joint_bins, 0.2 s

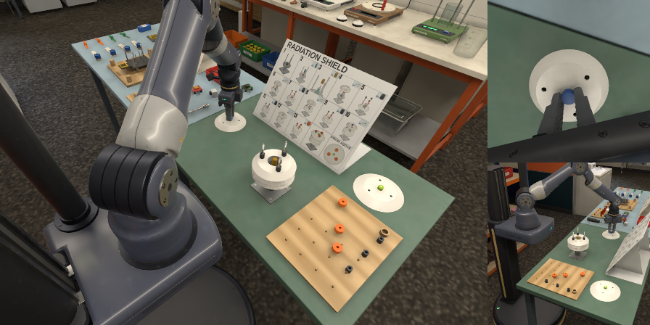R joints -37 65 62 0 53 93, 514 340 30, -1 -1 -100, 84 55 -1, 19. Torso joints 584. Base. Camera 11 -330 644, 45 52 -72, 77 -64 2

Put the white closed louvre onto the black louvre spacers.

128 125 128 128 131 128 0 128 128 128 128
